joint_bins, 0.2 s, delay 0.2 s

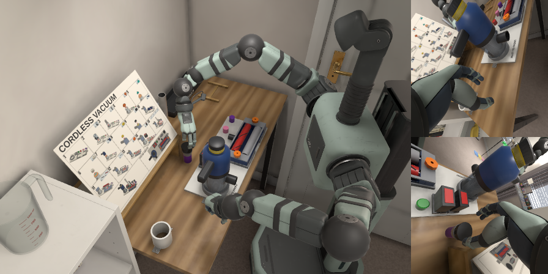R joints 127 13 1 75 -43 -53 -81, 544 -163 127, 10 -3 -99, -24 97 -6, 58, tips 13 4 105, 20 74 105, 5 74 105, -8 34 56. L joints 144 51 32 120 26 -18 -79, 446 181 142, -1 1 -100, -50 87 1, 42, tips 12 -12 104, 19 -66 105, 5 -66 105, -9 -34 56. Torso joints 613. Base. Camera 489 776 1092, -1 -70 -71, -100 1 0

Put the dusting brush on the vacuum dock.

122 130 131 124 131 129 134 184 128 128 128 128 128 128 128 128 128 128 128 128 128 128 128 128 128 128 128 132 128 128 128 128 128 128 128 128 128 128 128 128 128 128 128 128
